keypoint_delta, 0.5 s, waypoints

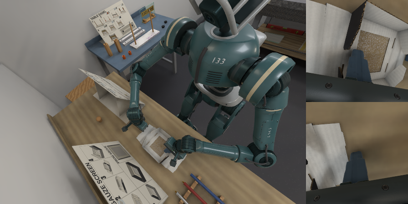R -214 833 380, -6 100 5, -77 -8 64, 0. L -58 829 232, -53 84 13, -62 -49 61, 0. Base. Camera 846, -13 81 56, 99 16 0

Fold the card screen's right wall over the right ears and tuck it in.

R506502490501500500501500500 L498513500500500501506503496 B500500500
